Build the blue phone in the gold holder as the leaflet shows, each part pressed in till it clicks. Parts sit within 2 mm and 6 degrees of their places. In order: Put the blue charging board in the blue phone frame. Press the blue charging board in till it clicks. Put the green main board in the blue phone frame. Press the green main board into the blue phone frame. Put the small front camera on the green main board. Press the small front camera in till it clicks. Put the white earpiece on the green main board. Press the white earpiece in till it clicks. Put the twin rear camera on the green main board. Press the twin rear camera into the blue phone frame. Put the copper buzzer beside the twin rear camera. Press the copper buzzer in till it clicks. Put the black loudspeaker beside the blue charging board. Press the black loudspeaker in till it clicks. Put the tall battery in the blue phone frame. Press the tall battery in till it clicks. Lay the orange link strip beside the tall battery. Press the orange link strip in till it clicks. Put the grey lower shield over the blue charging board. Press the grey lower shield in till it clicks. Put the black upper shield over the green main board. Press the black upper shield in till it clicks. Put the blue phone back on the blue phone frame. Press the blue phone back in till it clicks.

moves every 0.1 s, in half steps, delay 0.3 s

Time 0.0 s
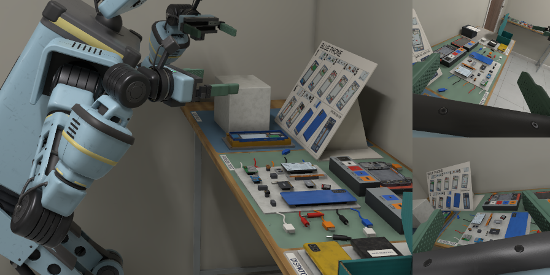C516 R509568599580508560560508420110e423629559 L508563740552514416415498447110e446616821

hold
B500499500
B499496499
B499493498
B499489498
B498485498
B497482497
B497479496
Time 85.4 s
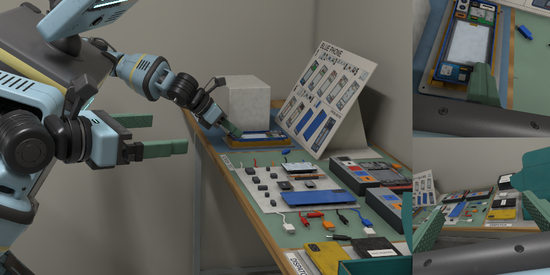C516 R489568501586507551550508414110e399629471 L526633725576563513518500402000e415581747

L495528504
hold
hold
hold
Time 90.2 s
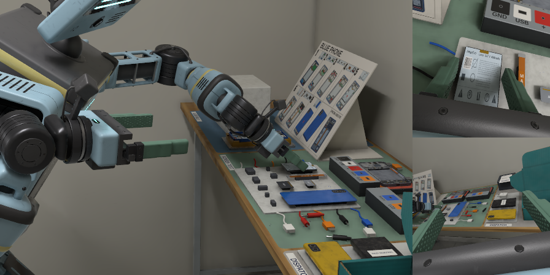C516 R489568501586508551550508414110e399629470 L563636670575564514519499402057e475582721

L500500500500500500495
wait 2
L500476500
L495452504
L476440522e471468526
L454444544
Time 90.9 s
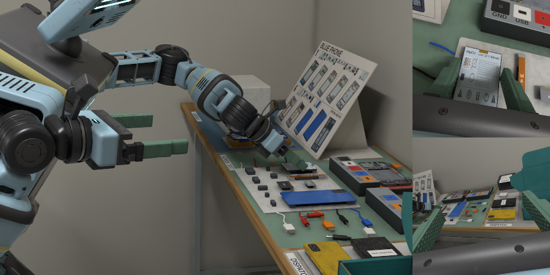C516 R489568501586508551550508414110e399629470 L563636670575564514519500402057e475582721

L438460557
L430482566
L433492573
L438496576
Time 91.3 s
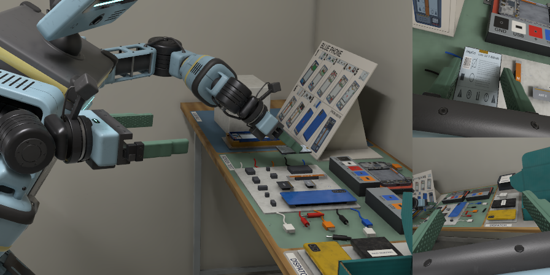C516 R489568501586507551550508414110e399628471 L558624675576564514519499402057e469577727

L448500583
L459500591
L474502598
L487502599
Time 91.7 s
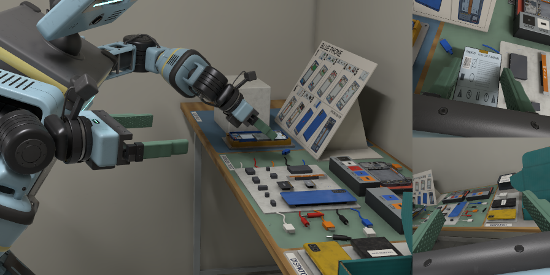C516 R489568501586507551550508414110e399629471 L543621691576564514519499402057e449578739

L498504602
L504508599
L505520587
L503530572
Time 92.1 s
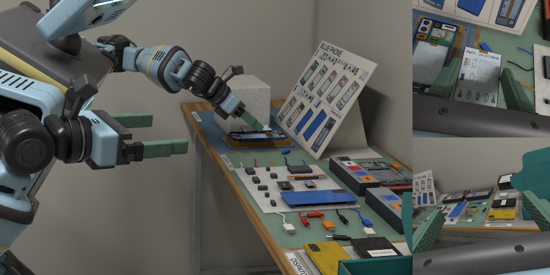C516 R489568501586507551550508414110e399629471 L537622712575564514519499402057e431579745

L500536543
L501534517
L501522503
hold
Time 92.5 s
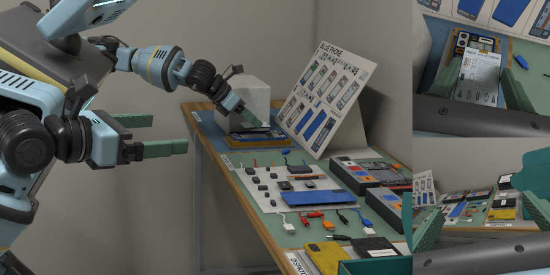C516 R489568501586508551550508414110e399628471 L538626731575564514519499402057e424580746

hold
hold
L501502498
L502506497502500501500
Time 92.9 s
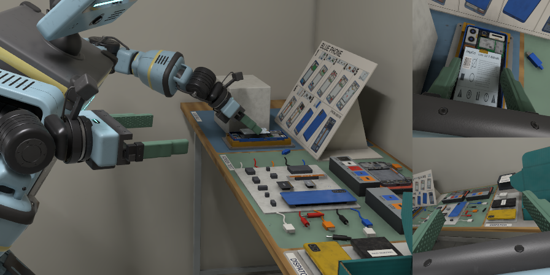C516 R489568501586508551550508414110e399628471 L538631733575564514519499402057e424581746

L502508497
L501506498
hold
L500502500500500500510
L500502500500500500506
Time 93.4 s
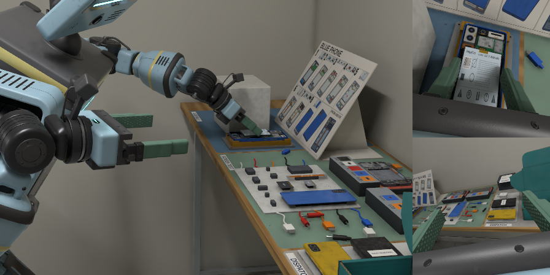C516 R489568501586508551550508414110e399628471 L539632733575564515519500402057e425581746

hold
hold
hold
L500496500
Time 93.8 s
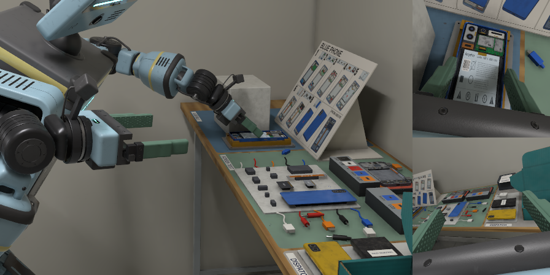C516 R489568501586508551550508414110e399628471 L539632733575564515519500402064e425581746

L500494500
L500492500
hold
L500498500
hold
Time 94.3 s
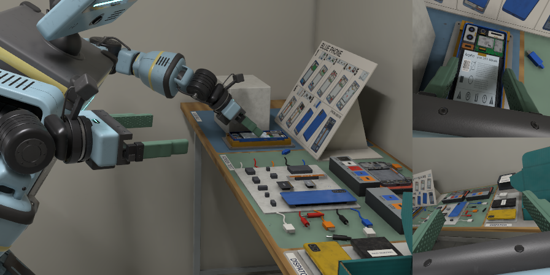C516 R489568501586508551550508414110e399628471 L539632733575564515519500402063e425581746

hold
L498500499500500500467
L497502501
L499504502
hold
L500502500
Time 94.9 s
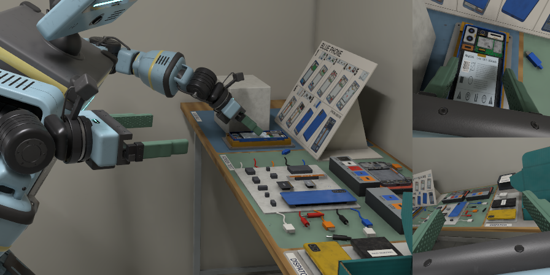C516 R489568501586508551550508414110e399628471 L539631733575564515519500402062e425581746

L500504500
L500508500
L500512500
L500514500
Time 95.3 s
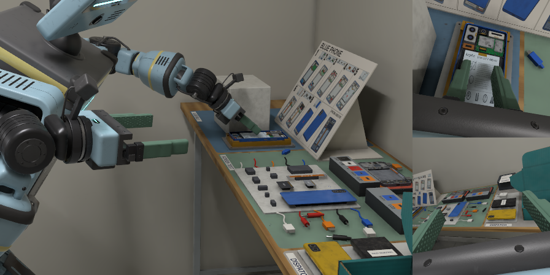C516 R489568501586508551550508414110e399628471 L538632733575564515519500402030e425581746

L499514502
L497518505
L497524505
L495528504
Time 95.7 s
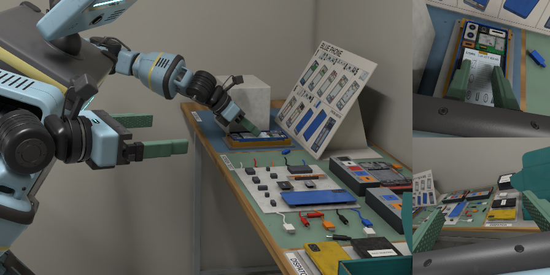C516 R489568501586507551550508414110e399628471 L539633733576564515519500402030e425581746

L495528504
L497530505498500506500
hold
hold
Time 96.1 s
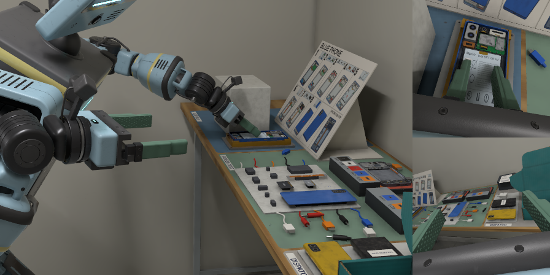C516 R489568501586507551550508414110e399628471 L538634733577562515519500402030e424581746

hold
L497514501
L499500497
L504490498
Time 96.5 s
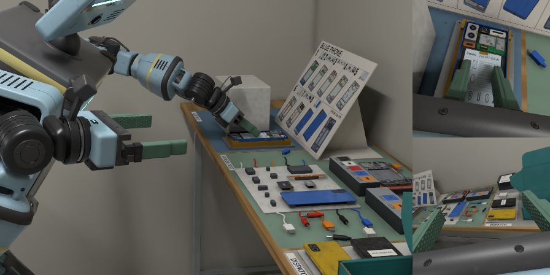C516 R489568501586507551550508414110e399629471 L538634733577562514518500402030e424581746

L504480498
L503462488
L508448474
L520456444
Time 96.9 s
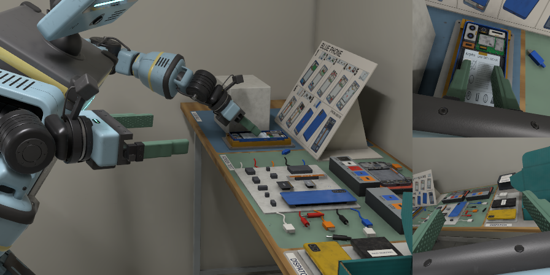C516 R489568501586508551550508414110e399629471 L539632733575564514519500402030e425581746

L533474417500500500494
L539488401
L538496398e580498481
L537500397e584494474
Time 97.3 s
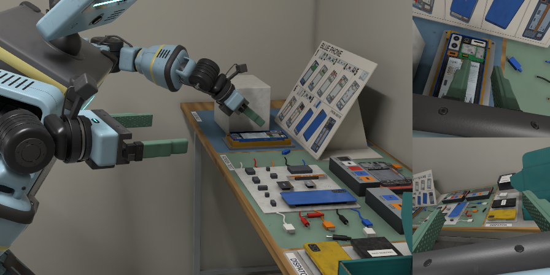C516 R489568501586507551550508414110e399628471 L541623724575564514519500402030e427580746

L536500402e587496466
L536500402e585498462
L537500400
L538500398
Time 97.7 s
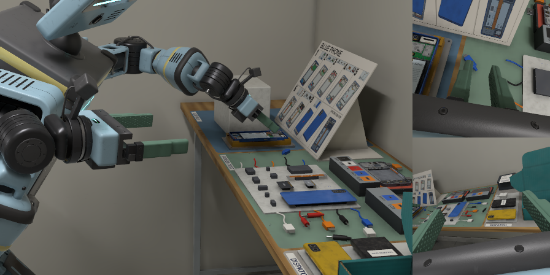C516 R489568501586508551550508414110e399628471 L550622701575564514519500402024e445580741

L537500400
L537502400e578502436
L536508402e575500430
L531520413e564506432
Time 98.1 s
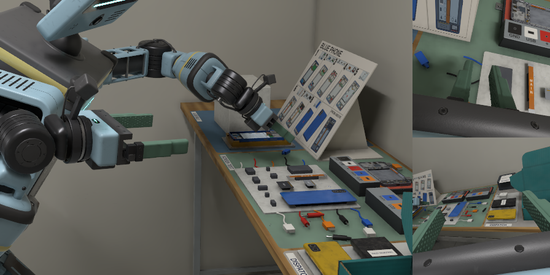C516 R489568501586508550550508414110e399628471 L557622679575564514519500402024e464580731

L526534428
L516540458
L505540484
L499524497
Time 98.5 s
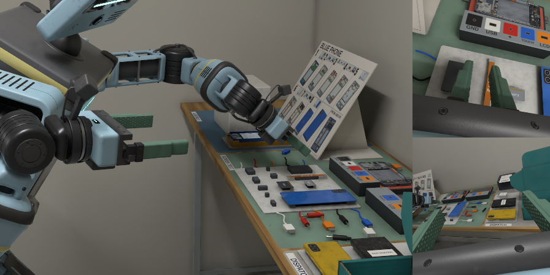C516 R489568501586508550550508414110e399629471 L565625659575564515519500402024e480581716

hold
hold
L500500500
L500502500
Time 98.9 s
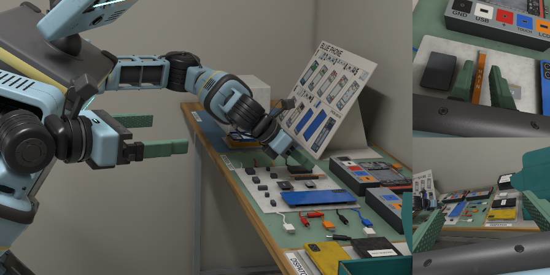C516 R489568501586508551550508414110e399628471 L566632655575564514519500402024e483585711

L501508498
L501516498
L501520498500498500500
L500518500
L500512500
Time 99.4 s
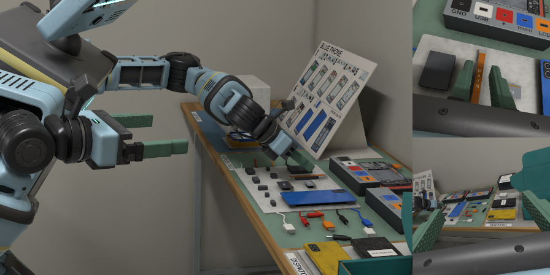C516 R489568501586508551550508414110e399629471 L566633655575564514519500402024e483585711

L500508500
hold
L500502500
L500500500500500500495
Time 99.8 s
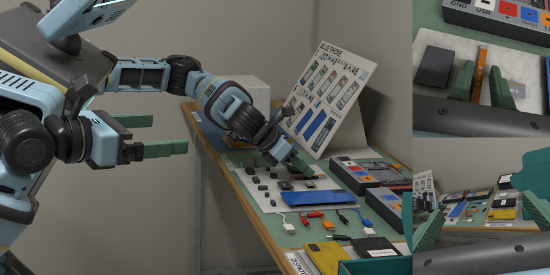C516 R489568501586508551550508414110e399629471 L566636654575564515520500402024e484587710

hold
L500500500500500500495
hold
L500500500500500500496
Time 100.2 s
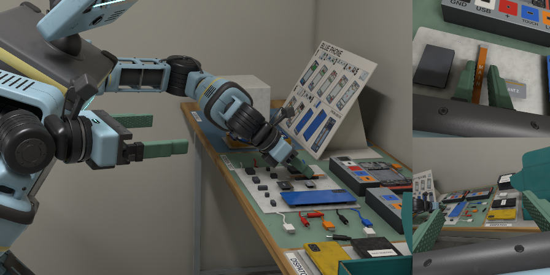C516 R489568501586508551550508414110e399629471 L566637654575564515520500402019e484588710

hold
L500500500500500500497
hold
hold
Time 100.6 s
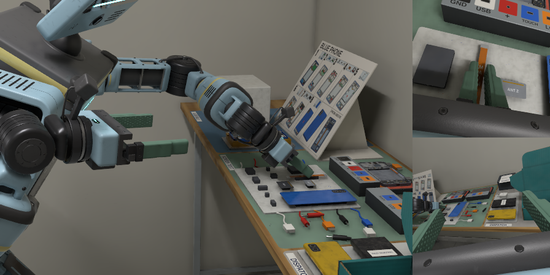C516 R489568501586508551550508414110e399629471 L566637654575564515520500402011e484588710

hold
L499474502
L494448508e494468513
L475436527
L455440547
L440460566
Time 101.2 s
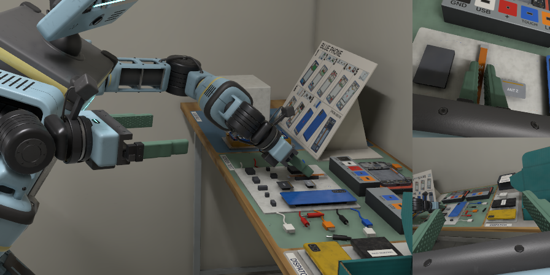C516 R489568501586508551550508414110e399629471 L566635655575564515520500402010e484587710

L433482576
L430494581
L431498579e411494566
L438500583e407492558
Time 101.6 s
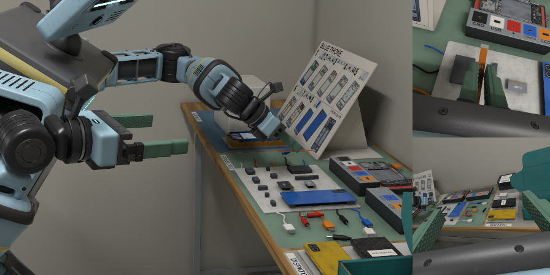C516 R489568501586507551550508414110e399629471 L557622664575564515520500402010e475580721

L449500591
L462500597
L475502603
L488502605
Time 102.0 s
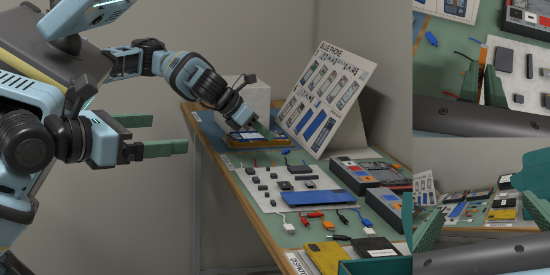C516 R489568501586507551550508414110e399629471 L543622682575564515520500402010e456579736

L499502607
L503504608
L504508606
L503520593
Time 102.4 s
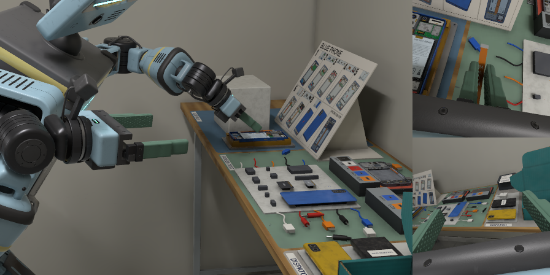C516 R489568501586507551550508414110e399629471 L537622705575564515520500402010e435580744

L503532576
L502538547
L501538517
L501524503502500501500
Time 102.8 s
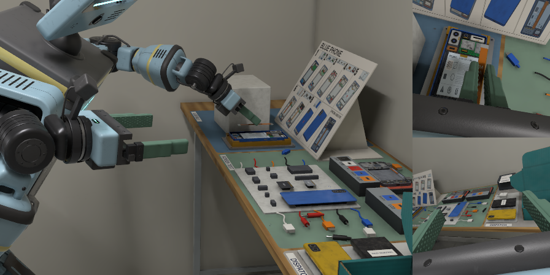C516 R489568501586507551550508414110e399628471 L538624727575564515519500402010e425580746

hold
hold
hold
L501504498
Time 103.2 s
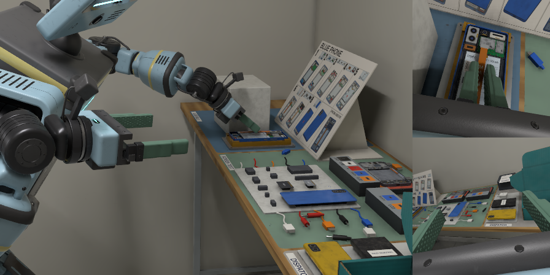C516 R489568501586508551550508414110e399628471 L539631734575564515519500402010e425581746

L501508498
L501508498
L500506500
L500506500
L500504500501500498506
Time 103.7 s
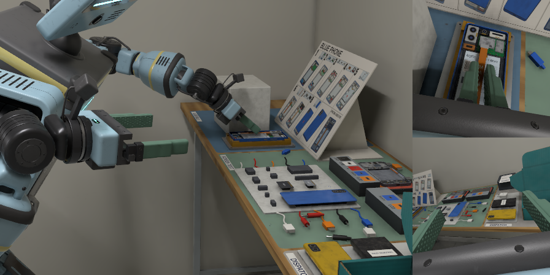C516 R489568501586508551550508414110e399628471 L539632733575565515519501402010e425581746

hold
hold
hold
hold
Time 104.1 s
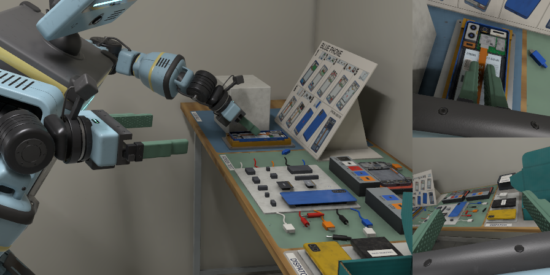C516 R489568501586508551550508414110e399628471 L539633733575564515520501402012e425581746

L500496500
L500492500
L500490500
L500492500
hold
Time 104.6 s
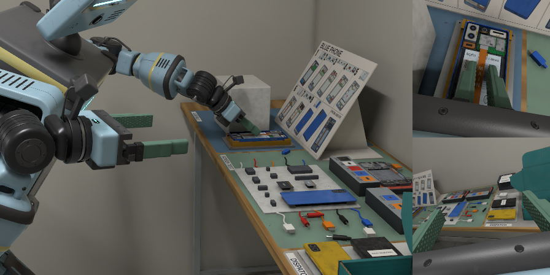C516 R489568501586508551550508414110e399628471 L539633733575564516520501402016e425581746

hold
hold
L498502499497500501484
L498504499
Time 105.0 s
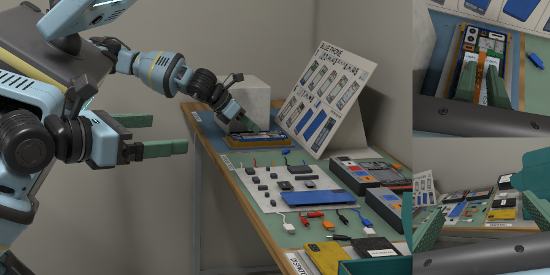C516 R489568501586508551550508414110e399628471 L539632733575564516519501402016e425581746

L499504502
L499504502
L500506500
L500508500
L500510500
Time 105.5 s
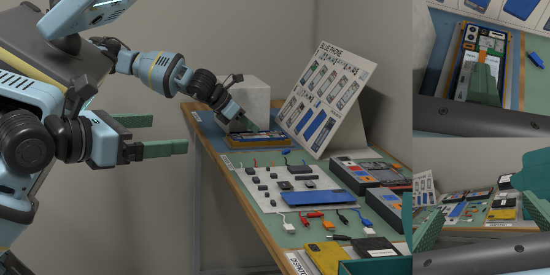C516 R489568501586508551550508414110e399628471 L539632733575564515519500402000e425581746

L497514501
L496518502
L498522503
L498524503
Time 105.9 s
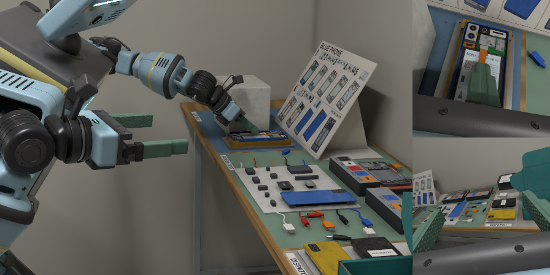C516 R489568501586507551550508414110e399628471 L539633733576564515519500402000e425581746

L496528502
hold
hold
hold
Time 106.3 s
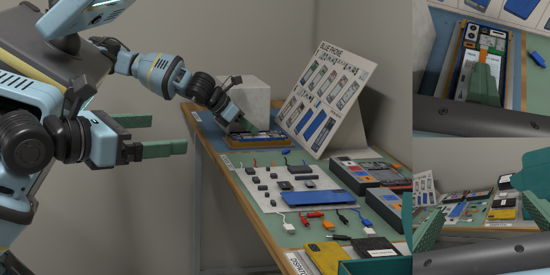C516 R489568501586507551550508414110e399628471 L539633733577562515519500402000e424581746

L500514500
L500500500
L503492499
L502482497
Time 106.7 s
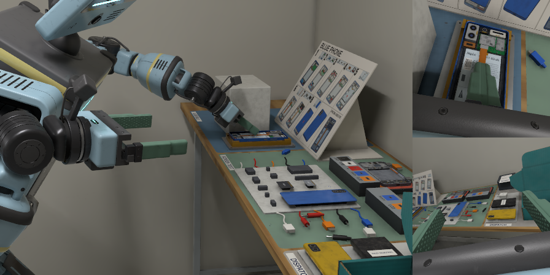C516 R489568501586507551550508414110e399629471 L538633733577562515519500402000e424581746

L504462486
L509448472
L520456441
L527474415500500500540
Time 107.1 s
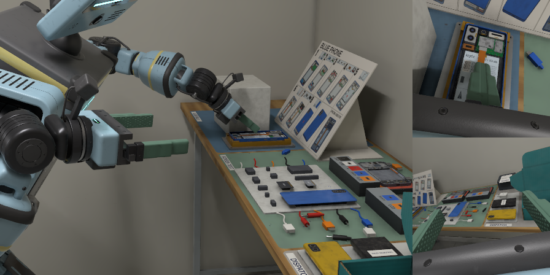C516 R489568501586508551550508414110e399628471 L539631733575564515520500402000e424581746

L533488399500500500540e570496489
L534496398500500500540e576494483
L534498398500500500533e583492476
L532502397e585496470
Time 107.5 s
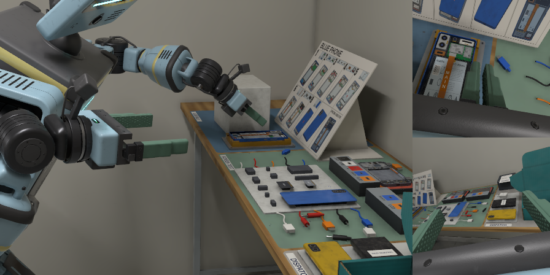C516 R489568501586508551550508414110e399628471 L543622718575564515519500402013e431581745

L534498398
L534502398
L532502397500502500500
L532502397
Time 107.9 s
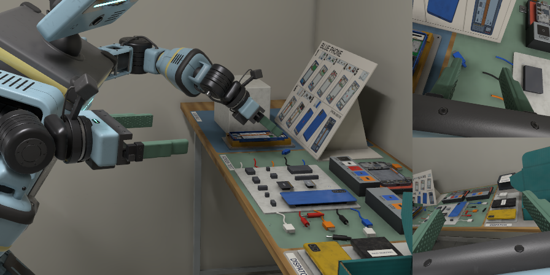C516 R489568501586508551550508414110e399629471 L550622695575564515519500402053e449579740

L534500398e581498436
L532500397e574498431
L531500398e570500426
L532508401e563506422
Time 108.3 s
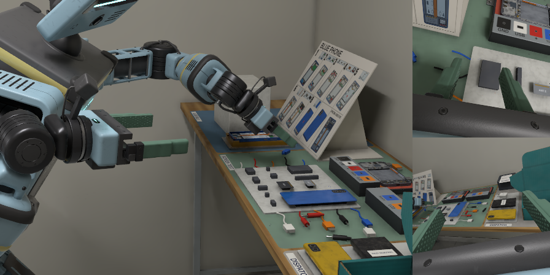C516 R489568501586508550550508414110e399628471 L557622672575564514519500402053e467580728

L527524412e553514427
L524530424e540512440
L513544456
L505534484
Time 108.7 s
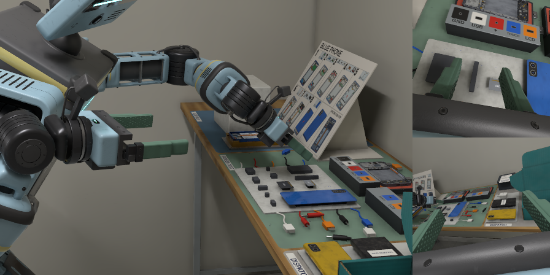C516 R489568501586507550550508414110e399629471 L564623650575564514519500402053e483581712

L501522498
L500510500
hold
hold
